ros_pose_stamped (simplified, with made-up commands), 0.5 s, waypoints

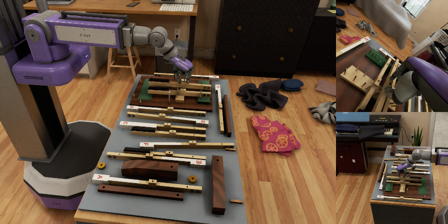R 653 -16 97, -1 0 -100, 100 -1 -1, 2, tips 15 32 121, 15 65 123, 7 32 70, -8 28 65, -17 31 57. Base. Camera 697 -987 663, -9 79 -61, 99 12 0
pose: {position: {x: 0.6531, y: -0.0160, z: 0.0966}, orientation: {x: -0.710, y: -0.704, z: 0.002, w: 0.006}}
gripper: {position: 0.0017}
thumb: {thumb_x: 0.0151, thumb_y: 0.0318, thumb_z: 0.1213}
index: {index_x: 0.0153, index_y: 0.0650, index_z: 0.1225}
middle: {middle_x: 0.0071, middle_y: 0.0320, middle_z: 0.0704}
ring: {ring_x: -0.0078, ring_y: 0.0279, ring_z: 0.0650}
little: {little_x: -0.0168, little_y: 0.0309, little_z: 0.0569}
base: {forward: 0.0000, left: 0.0000, turn_left: 0.000}

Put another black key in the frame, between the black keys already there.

pose: {position: {x: 0.6526, y: -0.0153, z: 0.0839}, orientation: {x: -0.710, y: -0.704, z: 0.000, w: 0.003}}
gripper: {position: 0.0000}
thumb: {thumb_x: 0.0171, thumb_y: 0.0510, thumb_z: 0.1135}
index: {index_x: 0.0183, index_y: 0.0441, index_z: 0.1166}
middle: {middle_x: 0.0070, middle_y: 0.0320, middle_z: 0.0709}
ring: {ring_x: -0.0080, ring_y: 0.0280, ring_z: 0.0642}
little: {little_x: -0.0160, little_y: 0.0301, little_z: 0.0580}
base: {forward: 0.0000, left: 0.0001, turn_left: 0.000}
